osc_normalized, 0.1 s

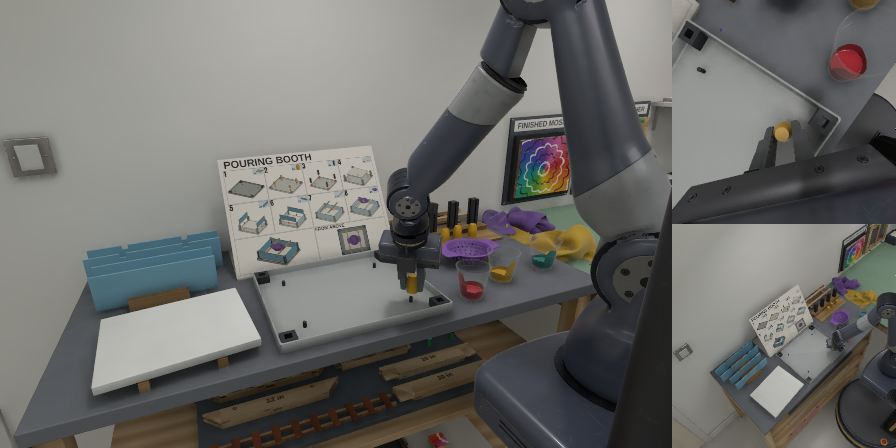R 400 132 49, 27 -22 -94, -65 -76 0, 23. Base. Camera -234 516 443, 89 -31 -34, -35 -94 -4

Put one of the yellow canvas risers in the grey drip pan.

[0.002, 0.004, -0.028, 0.000, 0.000, 0.000, 0.99, 0.000, 0.000, 0.000]
